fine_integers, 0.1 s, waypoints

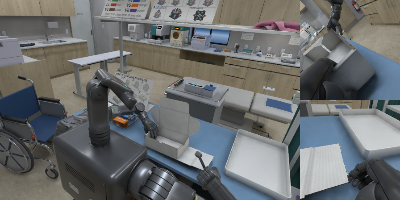R 425 -276 32, 29 44 -85, 83 -55 0, 40, tips 15 19 124, 21 74 125, 4 74 125, -13 75 122, -27 77 109. L 508 120 23, -7 -24 -97, 24 94 -25, 3, tips 16 -44 122, 21 -63 125, 4 -60 124, -13 -58 121, -27 -61 109. Base. Camera -287 -373 788, 75 48 -45, 56 -83 4
42480,-27591,3234,-24584,-13249,-7083,3988,1532,1938,12416,2103,7402,12510,393,7449,12495,-1271,7509,12165,-2750,7682,10915,50805,12027,2326,-3861,-30548,3854,279,1590,-4412,12242,2086,-6346,12467,381,-6036,12449,-1279,-5758,12112,-2721,-6076,10932,0,0,0

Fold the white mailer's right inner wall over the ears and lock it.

42478,-26730,3605,-24589,-13262,-7071,4020,1545,1909,12421,2104,7324,12509,394,7435,12530,-1273,7495,12163,-2858,7802,10957,50834,12042,2308,-3863,-30518,3874,0,1593,-7214,10738,2063,-4378,11688,435,-5045,12022,-1230,-5304,11921,-2713,-6084,10931,11,-55,-2
